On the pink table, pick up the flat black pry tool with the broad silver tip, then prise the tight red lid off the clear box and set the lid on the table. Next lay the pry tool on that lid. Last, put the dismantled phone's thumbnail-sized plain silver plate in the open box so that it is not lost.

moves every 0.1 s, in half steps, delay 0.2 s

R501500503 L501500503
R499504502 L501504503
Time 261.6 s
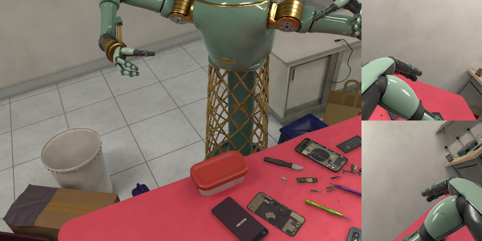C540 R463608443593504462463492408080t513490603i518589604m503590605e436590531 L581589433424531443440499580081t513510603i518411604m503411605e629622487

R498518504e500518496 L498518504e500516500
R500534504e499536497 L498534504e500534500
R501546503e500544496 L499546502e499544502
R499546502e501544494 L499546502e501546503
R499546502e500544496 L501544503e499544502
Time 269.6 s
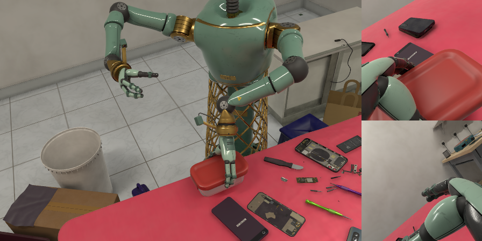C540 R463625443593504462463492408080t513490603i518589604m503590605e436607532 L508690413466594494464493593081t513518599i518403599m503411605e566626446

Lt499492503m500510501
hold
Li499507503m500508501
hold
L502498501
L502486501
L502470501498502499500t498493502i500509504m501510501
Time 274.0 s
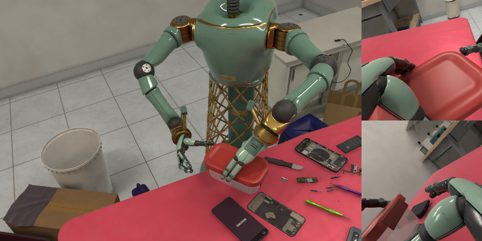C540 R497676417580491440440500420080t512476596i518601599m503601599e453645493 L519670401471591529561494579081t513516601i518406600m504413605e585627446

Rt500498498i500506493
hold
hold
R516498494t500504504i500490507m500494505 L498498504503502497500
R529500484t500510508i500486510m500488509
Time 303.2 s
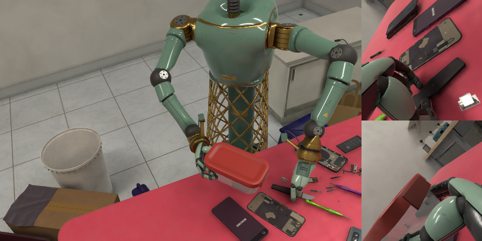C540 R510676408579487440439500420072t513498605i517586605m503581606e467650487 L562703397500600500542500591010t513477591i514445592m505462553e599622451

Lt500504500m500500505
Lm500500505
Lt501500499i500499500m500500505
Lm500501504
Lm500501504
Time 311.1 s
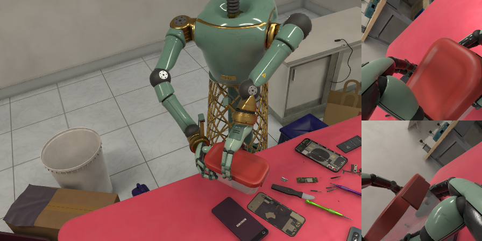C540 R510676408579487440440500420072t512498605i518585605m503582606e467650487 L520668401513599492557500582081t513513602i518404600m503406603e567598455

L518458519500490500500
L529466532499482497500
L545486548499472497500
L554500556501466498500
L557506560501464498500
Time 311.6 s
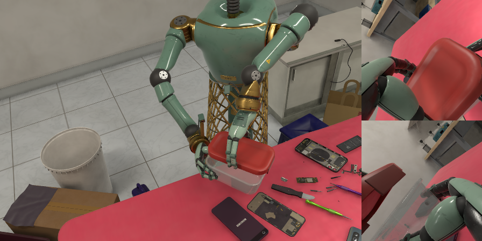C540 R510676408579487440439500420072t512498605i518586605m503581606e467650487 L524659405514599492551500586081t513513602i518404600m503406603e571593459

L555508559502464496500e497472536
L554510556502464496500e496480529
L549520552502464496500e485486524
L544532545502464496500e473496512
L534546537502464496500e460508498
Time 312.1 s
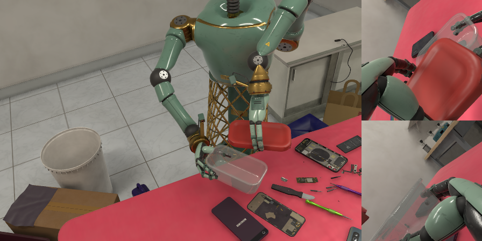C540 R510676408579487440440500420072t512498605i518586605m503581606e467650487 L539660420517599497520499598081t513513602i518404600m503406603e571582472

L525560528502464496500e447522481
L519574521502464496500e441536465
L513584516501464498500e439552456
L508586512499468497500e442562453
L508582508499476497500
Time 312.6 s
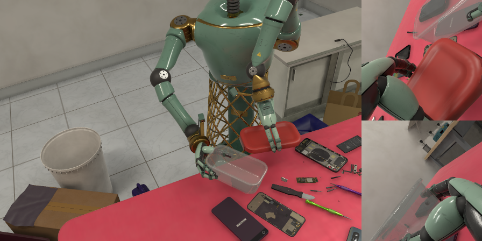C540 R510676408579487440439500420072t512498605i518586605m503581606e467650487 L548674429519598505485498599081t513513602i518404600m503406603e560584471

Rt504538497i498482503 L506572507500484500500
L502558505
L500542504
L500528504
L501516503
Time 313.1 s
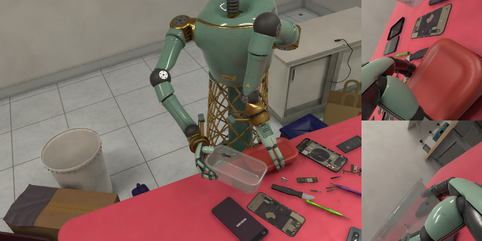C540 R510676408579487440439501420073t513498605i517586605m503581606e467650487 L550695430519598509465498594081t513513602i518404600m503406603e548600462

hold
hold
hold
Rt501538496 Lt499494502i500503501
Lt500498500i500501500m500501500
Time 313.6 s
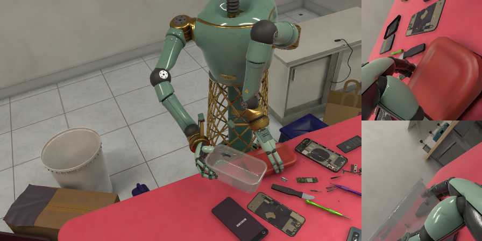C540 R510676408579487440439500420073t514498605i517586605m503581606e467650487 L550699430519598508466499594081t513513601i517404600m503406603e546604460

Lt500501500i500499500m500499500
Lt500502499i500498499m500498499
Lt498503499i500497498m500497498
Lt501503498i500496497m500495497
Lt502508495i500494495m500493495
Rt500537497m501481498 Lt502507496i500497498
Lt499504497
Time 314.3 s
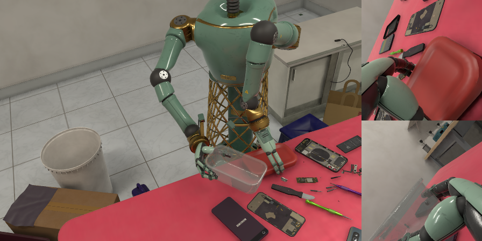C540 R510676408579487440439501420072t513499605i517586605m503582606e467650487 L550700430519598509466498594081t512517600i517400598m503402601e546604460

Lt499501499i500501501
hold
hold
L501498503t500501500
L501480503
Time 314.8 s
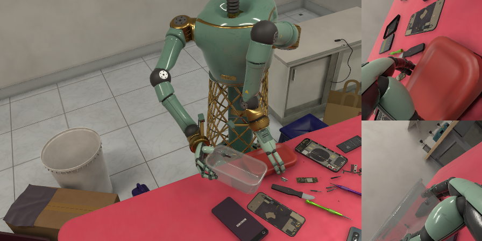C540 R510676408579487440439500420073t511498605i517586605m503582606e467650487 L550700430519598509466498594081t513523596i517398596m503397597e546604460

L501458503
L497440501497506503500
L494430499496514505500
L491428496495522507500
L491430492492528508500e546452531
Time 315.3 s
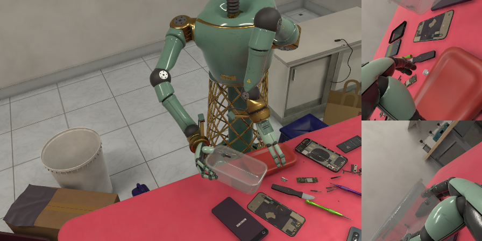C540 R510676408579487440439500420073t511498605i517586605m503582606e467650487 L549689430518598507469499595081t513524596i517398596m503397597e549596464

L489430491492532509500
L487430490492532509500
L487434490492530509500
L485440489492530509500
L480452485492532509500
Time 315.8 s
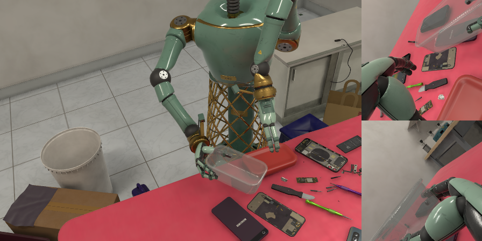C540 R510676408579487440440500420073t511498605i517586605m503582606e467650487 L546669427510599495496505600081t513524596i517398596m503397597e562582475

L474464480491532511500
L469480476491530511500
L464492471492530509500
L461500470492532509500
L462502468491532511500
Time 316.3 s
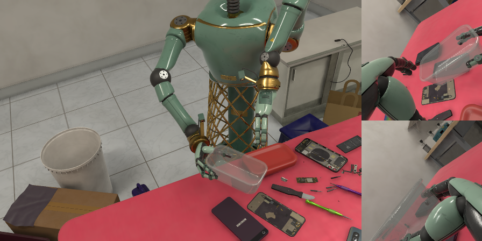C540 R510676408579487440439500420073t511498605i517586605m503582606e467650487 L538659420497599486526514596081t513524596i517398596m503397597e574579477

Rt503538497 L462504468491530511500
L464504471491528511500
L470502478492524509500
L479500484495516507500
L488500493497508503500
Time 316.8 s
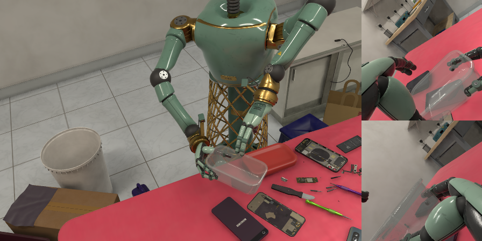C540 R510676408579487440439501420073t512498605i517586605m503582606e467650487 L528660411483597482550524583081t513524596i517398596m503397597e583588464

hold
hold
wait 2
Lt500499501i501502502m500501501
Lt500495504i501506505m500504503
Lt502491505i500510506m500509505
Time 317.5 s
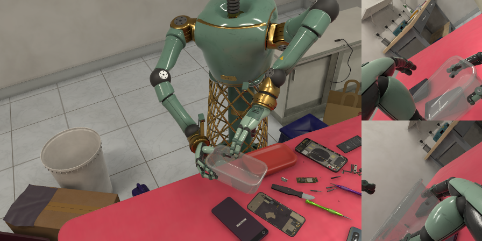C540 R510676408579487440439500420073t512498605i517586605m503582606e467650487 L526660409480596481554527580081t513524596i517398596m503397597e584592461

Lt501489505i500511506m500511506
Lt500491504m500509505
Lt500495502
Lt499498501
hold
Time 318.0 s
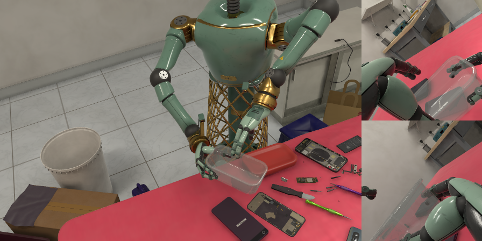C540 R510676408579487440439500420073t512498605i517586605m503582606e467650487 L526660409480596481554527580081t513513602i518409603m503408604e584592461

L500502504t499491501i500504501m500505500
L502518505t500488501i500512501m500512500
L504532506t500486501i500513501m500512500
L500538504t500487500i500512500m500512500e515542470
L497538501t500488500i500511500m500512500
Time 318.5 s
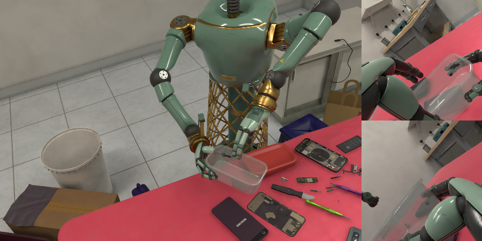C540 R510676408579487440439500420073t512498605i517586605m503582606e467650487 L526663409480596481554527580070t513501604i518419606m503418605e585593460

L497536501t500488500i500511500m500512500
L496532500t500489500i500512500m500512500e505540478
L497518501t500498500i500501500m501500500
Lt500494499i500503499m500501499
Lt500497500i500503500m500504500
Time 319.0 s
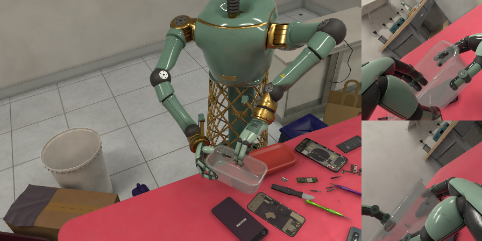C540 R510676408579487440439500420073t512498605i517586605m503582606e467650487 L525672409481596481554527580035t513484605i518437606m503436605e589604453

Li500505500m500503500
Li500503500m500502500
Lt500498500
Li500503500m500503500
Lt500496500i500504500m500504500
Lt500496500i500504500m500504500
Lt500496500i500505500m500504500
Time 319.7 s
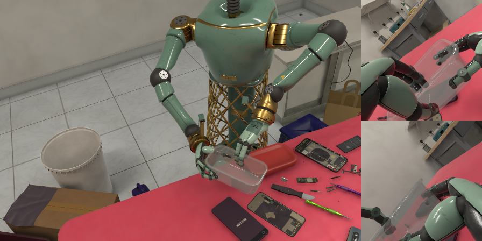C540 R510676408579487440439500420073t512498605i517586605m503582606e467650487 L525672409480596481554527580027t513480604i518441605m504439605e589605453

Lt500496500i500505500m500504500
Lt500496500i500505500m500504500
Lt500496500i500505500m500504500
Lt500496500i500505500m500504500
Lt500496500i500505500m500504500
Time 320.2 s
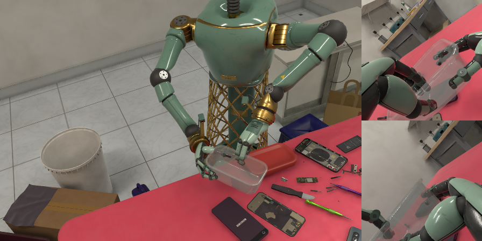C540 R510676408579487440439500420073t512498605i517586605m503582606e467650487 L525672409480596481554527580015t513474604i518449605m504445605e589605453

Lt500496500i500505500m500504500
Lt500496500i500506500m500504500
Lt500495500i500501500m500504500
Lt500497500m500505500
Lt500500499m500505500
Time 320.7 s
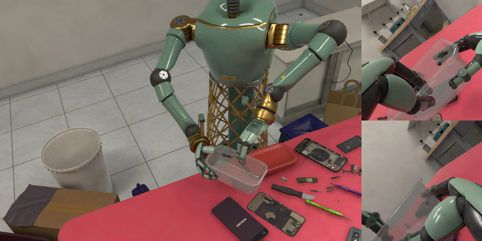C540 R510676408579487440439500420073t512498605i517586605m503582606e467650487 L525672409480596481554527580003t513469605i518455606m504451605e589605453

Lt500499499i500502499m500503500
Lt500493498i499506498m500500499
Lt501488496i499508497m500501498
Lt501485495i499510497m500503498
Lt501487495
Lt501488496i499510496
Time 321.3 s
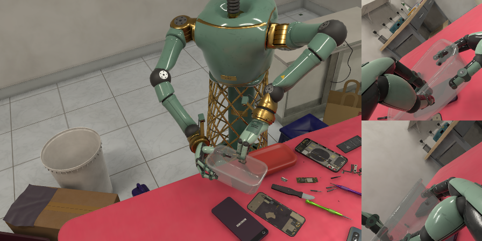C540 R510676408579487440439500420073t512498605i517586605m503582606e467650487 L525672409480596481554527580000t513467604i518455606m504454605e589605453

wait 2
Rt501520501i500491502m501491500
Rt499500500i500499500m500499500
Rt500499500i500501499m500502500
Rt500498500i500503499m500503500
Rt500498500i500504498m500504500
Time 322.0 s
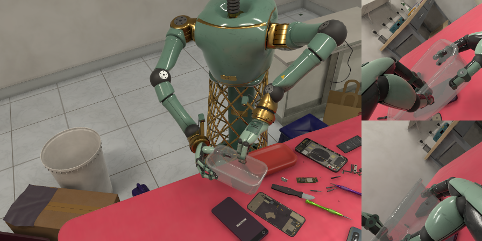C540 R510676408579487440439500420074t511497604i518586605m503582606e467650487 L525672409480596481554527580000t513466605i517456606m503455605e589605453

Rt501493498i500508496m500508498
Rt501485494i500515491m500516492
Rt503483491m501515491
Ri500507496
Rt500494496i500502499m500505497
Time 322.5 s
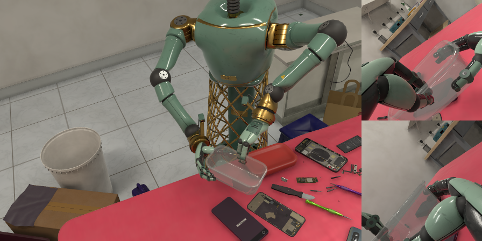C540 R510676408579487440439500420080t512488602i518596600m503592604e467650487 L525673409480596481554527580000t512466605i517456606m503454605e589605453

Rm500502499
hold
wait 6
R489498510
R471496522
R454494535
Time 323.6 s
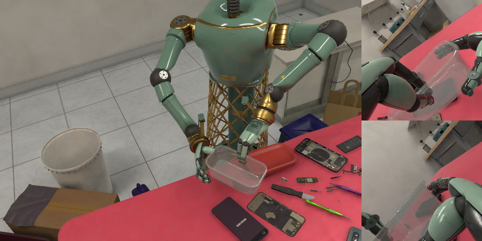C540 R510676408579487440439500420080t513476596i518603596m503603597e467650487 L525672409480596481554527580000t512466605i517456606m503454605e589605453

R439494545
R430490550500502500500 L496500505500496500500
R427484551 L490502509500490500500
R426476549498504499500 L486504511500482500500
R421464546498508499500 L481504514501472498500
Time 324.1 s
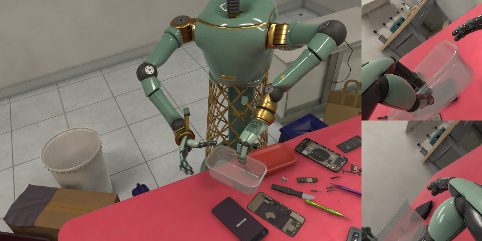C540 R497675417578487439439501421080t513476596i518603596m503603597e454645493 L525673409481596481553527580000t512466604i517456606m503454605e589605453

R419454545500510500500 L478506516499468497500
R419452545498510499500 L475506517499466497500
R418452543498510499500 L475506517501466498500
R418450543500512500500 L475508517501466498500m500504497
R423450543498512499500 L476508516499466497500
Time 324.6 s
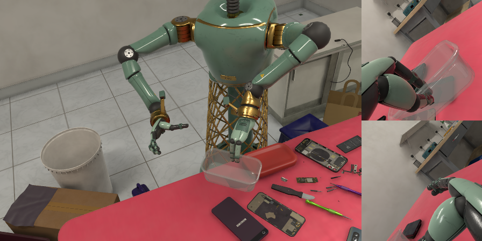C540 R474665429573487433433501426080t513476596i518603596m503603597e438635508 L520674412488596477531526592000t512466604i517456606m503454605e577604451

R425452542498510499500 L478508516498466499500
R434460537499510502500 L478506516498466499500
R450468529499508502500 L478506516501466498500
R470478518498504499500 L478508515501466498500
R488490508 L478508515499468497500
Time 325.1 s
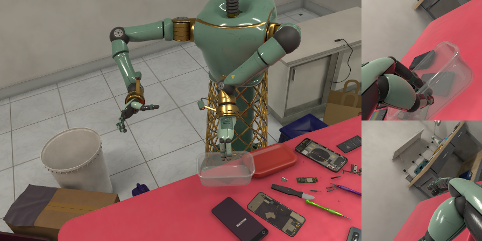C540 R452652440566487426425501434080t513476596i518603596m503603597e431628530 L513676416498596474500526597000t512466604i517456606m503454604e558606453

L478512515500468500500
L481520514500470500500
L486532511501478498500
L495542507
L503540503
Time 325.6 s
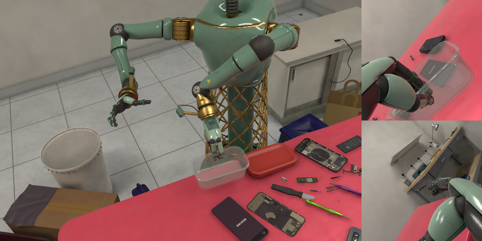C540 R448649442564487425424501435080t513476596i518603596m503603597e431627535 L506680420508597476470526592000t512466604i517456606m503454604e543614457

L504530502497500501500
L504520502
L504518502
L502512501
L502506501
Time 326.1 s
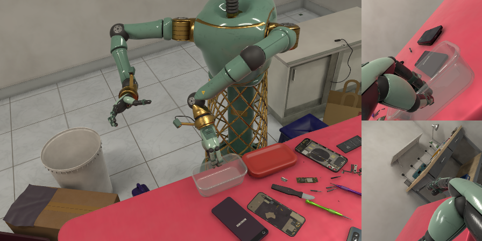C540 R448649442565486425424500435080t513476596i518603596m503603597e431627534 L505690421510596476466526590000t512466604i517456606m503454604e539622458

hold
L504500502
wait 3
R506498501
hold
hold
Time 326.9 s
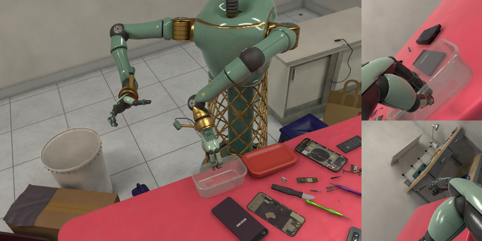C540 R448649442565486425424500435080t513476596i518603596m503603597e431627534 L505691421509596475466526590000t512466604i517456606m503455604e539623458

hold
Lt500494498i500505498m500502499
Lt500501500i500501500m500501500
Lt500502500i500499500m500498500
Lt500503500i500497500m500497500
Lt500503500i500496500m500496500
Lt500508500i500490499m500492500
R504498502 Lt500515500i500484500m500485501
Lt501516500i500484500m500485501
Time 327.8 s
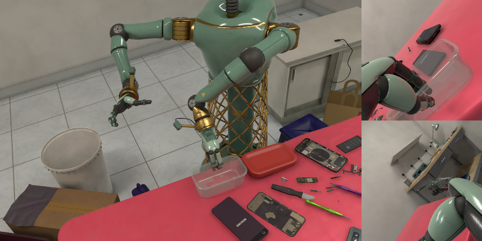C540 R448649442565486425424500435080t513476596i518603596m503603597e431627534 L505692421509596475466526590005t512469605i517453606m503451604e539623458

hold
Lm501496500
hold
hold
Li501500500
